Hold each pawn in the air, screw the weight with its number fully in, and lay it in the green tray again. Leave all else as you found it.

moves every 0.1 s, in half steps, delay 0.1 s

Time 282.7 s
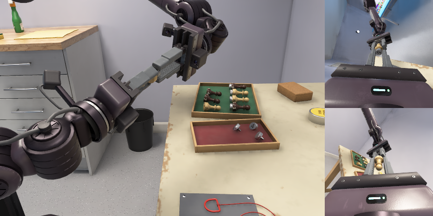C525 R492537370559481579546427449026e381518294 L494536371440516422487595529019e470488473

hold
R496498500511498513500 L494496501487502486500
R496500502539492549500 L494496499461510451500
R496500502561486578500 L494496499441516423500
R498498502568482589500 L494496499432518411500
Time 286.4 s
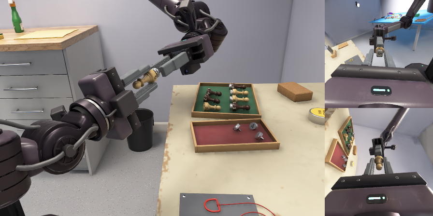C525 R492537370558484580470405502026e377546324 L494536371440515422427529562031e471486472

R498496500459508451500 L496498504538490551500
R496498500439514422500 L496496504559484577500
R496498498432516411500 L494496503568482589500
R496496500430518409500 L494498503570482591500
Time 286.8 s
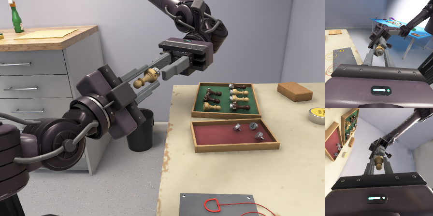C525 R492537370557486581442424528026e377545320 L494536371440515422420486559031e471487472

R496496502430518411500 L494496503568482589500
R496498502430516411500 L494496503568482589500
R496498500430516411500 L494496501570482591500
R496498500430518411500 L496498502570482591500
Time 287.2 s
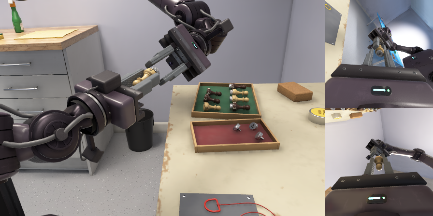C525 R492537370559490580420500560026e374543312 L494536371440515422450416522031e471487473

R496498500430518411500 L496498502568482589500
R496498500430518411500 L494496503568482589500
R498498500432518411500e496480469 L494496503568482591500
R496498502432518411500 L494498501570482591500
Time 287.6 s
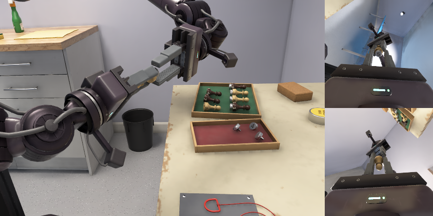C525 R492537370563490577455577546026e371540305 L494536371440515422517407469031e471487473

R496498500430518409500 L494498501570484591500
R498498500430518409500 L496496502568482591500
R498498500432518411500 L496496502568482589500
R496500500432518411500 L494498503570484589500
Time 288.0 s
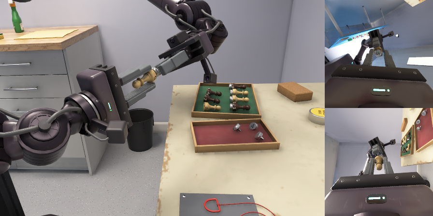C525 R492537370565486574523597498026e370536299 L494536371440515421571466439031e471488473

R496500500430518409500 L494498501570482591500
R498498500430518409500 L496496502568482591500
R498496502432518411500 L494496503568482589500
R498498500432518411500 L494498501570482589500
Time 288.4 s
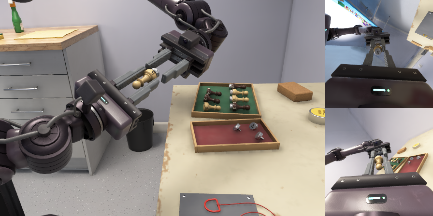C525 R492537370564481574573547450026e373530296 L494536371440515422573550453031e471488473

R496498500430516411500 L494496501570482591500
R498498500430516411500 L494498501568482591500
R498498502432518411500 L496498502568484591500
R496496502442516425500 L496498502557486577482
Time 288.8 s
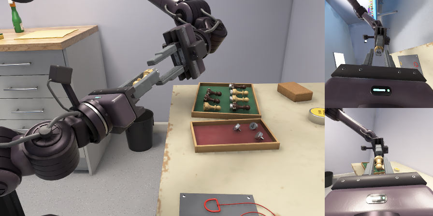C525 R492537369560479577569463437026e378523295 L494536371440516421522597502031e470488473

R496496500468508460500 L494496501532492540500
R496498500491502489500 L494496501
hold
hold
